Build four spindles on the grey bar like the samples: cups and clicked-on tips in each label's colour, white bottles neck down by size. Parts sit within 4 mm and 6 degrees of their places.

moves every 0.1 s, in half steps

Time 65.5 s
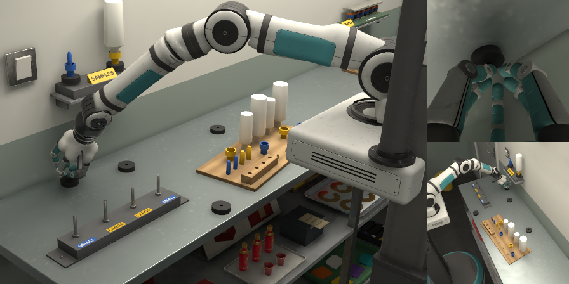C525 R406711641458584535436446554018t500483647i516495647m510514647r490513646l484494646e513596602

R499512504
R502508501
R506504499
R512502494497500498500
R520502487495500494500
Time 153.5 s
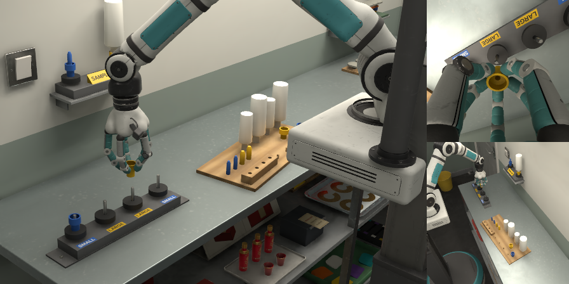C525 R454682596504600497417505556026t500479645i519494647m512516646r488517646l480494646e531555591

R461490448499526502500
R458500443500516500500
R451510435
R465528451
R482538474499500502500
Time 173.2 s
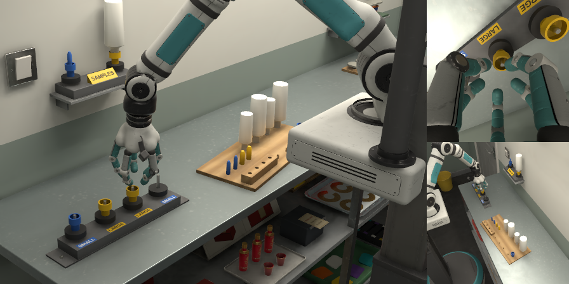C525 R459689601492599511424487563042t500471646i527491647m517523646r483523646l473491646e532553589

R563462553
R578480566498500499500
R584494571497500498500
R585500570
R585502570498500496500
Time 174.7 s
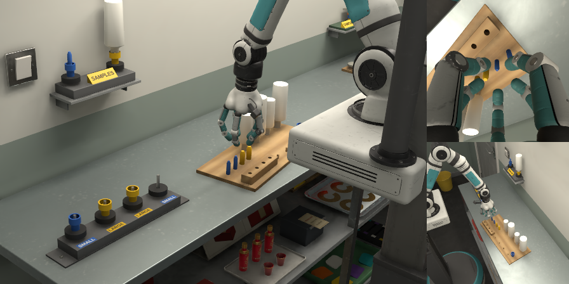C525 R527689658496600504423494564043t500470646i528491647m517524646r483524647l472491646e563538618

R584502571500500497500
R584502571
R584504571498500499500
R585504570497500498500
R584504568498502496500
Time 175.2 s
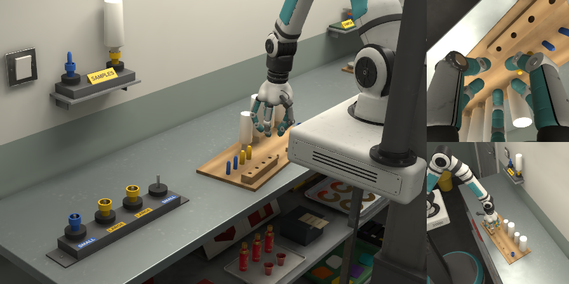C525 R550690678498600502423497564043t500470646i528491647m517524646r483524647l472491646e574539629

R583502570
R580502573500500497500
R578502576498500496500
R571504581
R562502587
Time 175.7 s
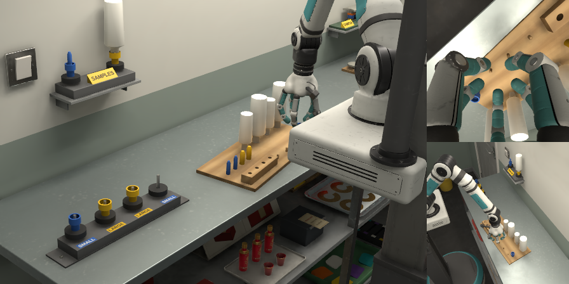C525 R571691699500600500423500564043t500470646i528491647m517524646r483524647l472491646e584545640

R550500593
R532500600
R518506602
R510518596
R505532576
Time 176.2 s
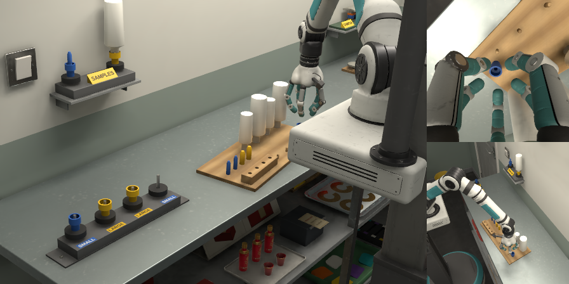C525 R578694727500600500423500564043t500470646i528491647m517524646r483524647l472491646e588558654

R502546547
R502546521
R501526506
R500508497
R501500496500500500500
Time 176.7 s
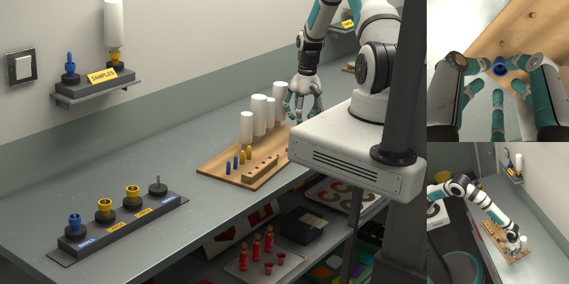C525 R578703731500600500423500564043t500470646i528491647m517524646r483524647l472491646e588567660

R500498497
hold
hold
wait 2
R499498494
hold
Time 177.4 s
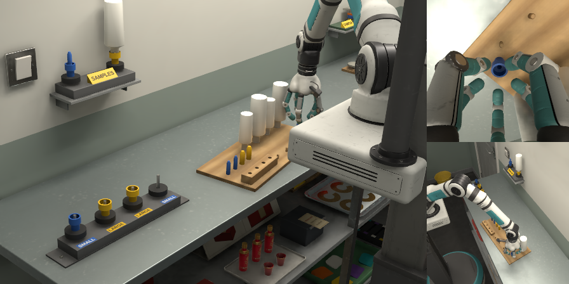C525 R578703731500600500423500564043t500470646i528491647m517524646r483524647l472491646e588567660

hold
hold
R498516496
R498534493t500501500i498501500m499499500r501499500l501501500
R496534495t500505500i495502500m498496500r503496500l504502500
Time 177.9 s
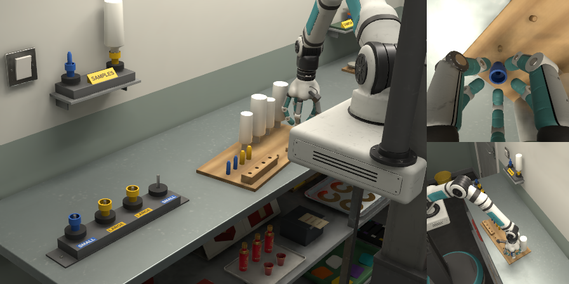C525 R578708731500600500423500564042t500471646i528491647m517523646r483524647l472491646e587570661

R498520496
R500508497t500505500i495502500m497496500r503496500l505501500
Rt500505500i495502500m497496500r503496500l505501500
Rt500505500i495502500r503496500l505501500
Rt500505500i495502500m497496500r503496500l505502500
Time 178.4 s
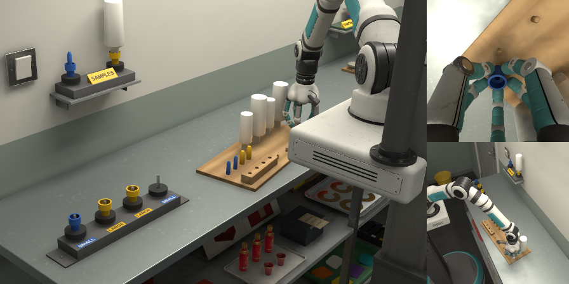C525 R578710731500600500423500564028t500479647i520494647m513518647r487518647l479493647e587572662

Rt500505500i495501500m497496500r503496500l505502500
Rt500499500i494501500m497496500r500499500l505502500
Rt500504498i494502497m497496497r504494497l506502497
Rt500512493i484505490m490487490r510485490l516505490
Rt500520489i475509482m484479483r516477482l526508482
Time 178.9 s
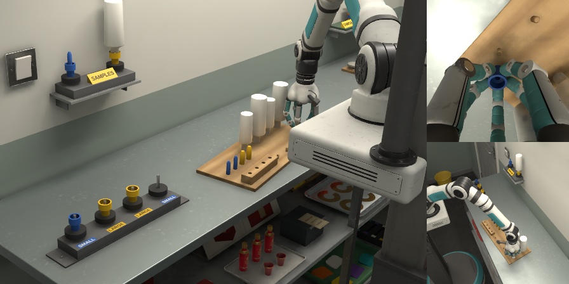C525 R577710731500600500423500564023t500481646i517494646m511515646r488516647l481494647e587572662

Rt500521487i472509480m483477481r518475480l528509480
R501484496t500520488i473509481m483478482r518476480
R501462488i474509481
R500450470m483479482l528507480
R497450440
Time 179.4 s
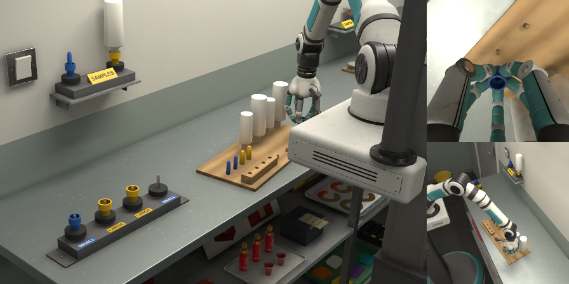C525 R578702726500600500423500564021t500482646i516495646m511514646r489516646l482495646e587566659

R494464415
R489480402
R480490397
R466492402
R452490408
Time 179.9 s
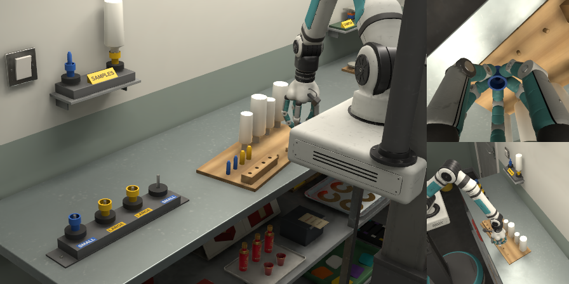C525 R571698700500600501423500564021t500482646i516495646m511514646r489516646l482495646e584550647

R440486414
R430484420m482480482l528506480
R425484426
R423484429
R421482432
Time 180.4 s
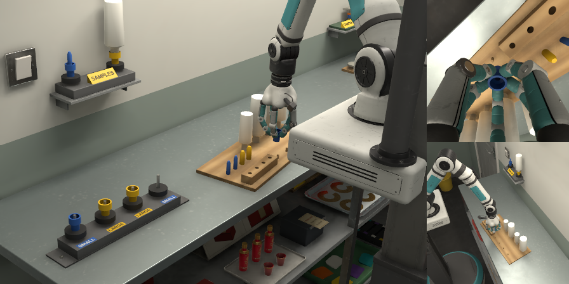C525 R550694679500600501423500564021t500482646i516495646m511515645r488516646l482494646e574543635

R419482434
R419482434
R422484434
R421482435
R419482434
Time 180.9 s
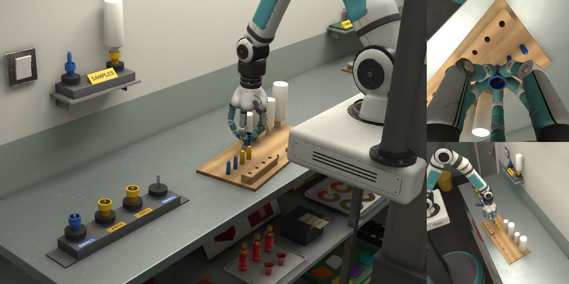C525 R528689661501600501423500564021t500482646i516495646m511515645r488516646l482494646e564540623

R419482434
R421482435
R421482435
R421482435
R421484435
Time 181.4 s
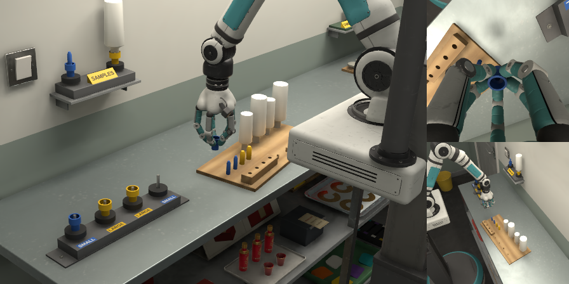C525 R505685642501600501423500564021t500482646i516495646m511515645r488516646l482494646e556539612

R421484435
R423482436
R423482436
R421486435i474509482m482480483l529506480
R423494436
